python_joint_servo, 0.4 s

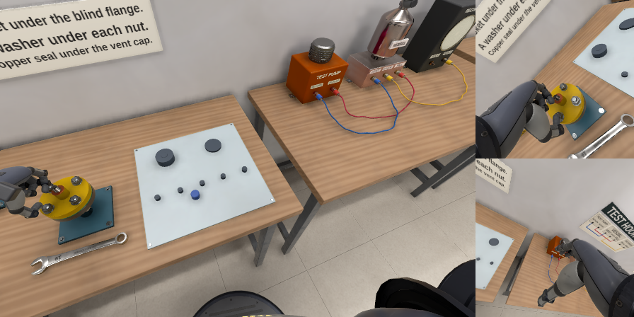R joints 132 60 -86 102 -86 97 -138, 479 -292 509, 0 0 -100, 100 0 0, 96, tips 15 -12 123, 21 106 124, 4 106 125, -13 107 122, -28 104 102. L joints 97 95 -109 129 57 -52 44, 428 384 149, 0 0 -100, -100 1 0, 13, tips 17 -27 107, 17 -67 108, 6 -43 74, -10 -40 66, -21 -39 59. Torso joints 749. Camera 124 -13 607, 60 -10 -79, -17 -99 0
right.servo_j([2.297, 1.041, -1.502, 1.775, -1.502, 1.698, -2.401])
right.gripper.move(0.096)
right.move_thumb(0.015, -0.012, 0.123)
right.move_index(0.021, 0.106, 0.124)
right.move_middle(0.004, 0.106, 0.125)
right.move_ring(-0.013, 0.107, 0.122)
right.move_little(-0.028, 0.104, 0.102)
left.servo_j([1.692, 1.664, -1.903, 2.247, 0.987, -0.901, 0.774])
left.gripper.move(0.013)
left.move_thumb(0.017, -0.027, 0.107)
left.move_index(0.017, -0.067, 0.108)
left.move_middle(0.006, -0.043, 0.074)
left.move_ring(-0.010, -0.040, 0.066)
left.move_little(-0.021, -0.039, 0.059)
torso.move(0.749)

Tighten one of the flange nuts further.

left.servo_j([1.666, 1.604, -1.905, 2.300, 0.796, -1.095, 1.209])
